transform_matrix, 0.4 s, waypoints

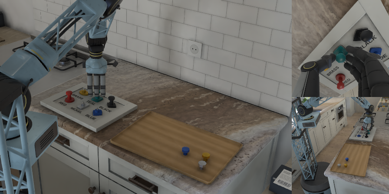R 796 9 984, -1 0 -100, -94 -35 1, 29, tips 0 -26 175, 30 24 178, 0 26 178, -30 23 178. Camera -863 -718 1913, 85 25 -47, 29 -96 2
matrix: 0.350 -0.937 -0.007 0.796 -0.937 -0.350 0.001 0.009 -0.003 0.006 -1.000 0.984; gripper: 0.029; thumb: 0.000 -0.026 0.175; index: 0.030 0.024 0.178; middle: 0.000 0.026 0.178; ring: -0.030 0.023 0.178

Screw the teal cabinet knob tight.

matrix: -0.061 -0.998 -0.002 0.796 -0.998 0.061 0.000 0.009 0.000 0.002 -1.000 0.985; gripper: 0.013; thumb: 0.000 -0.017 0.172; index: 0.030 0.020 0.176; middle: 0.000 0.018 0.176; ring: -0.030 0.019 0.176
